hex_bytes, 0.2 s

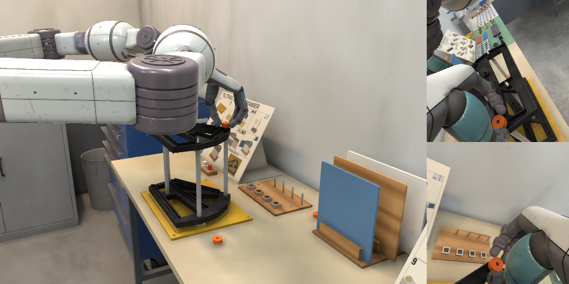R 32 268 1076, 0 100 -1, 100 0 2, 22, tips 21 37 152, 34 80 154, 8 78 154. L -161 268 1185, -1 100 1, -54 -1 84, 22, tips 23 -37 153, 34 -80 154, 9 -79 154. Base. Camera 547, 0 30 96, 100 1 0

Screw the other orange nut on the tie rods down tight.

7FC7FD7FF7FC80148DCB48008008008008008008008008008047FF7FE80080E496CA6800800800800800800800800800800800800
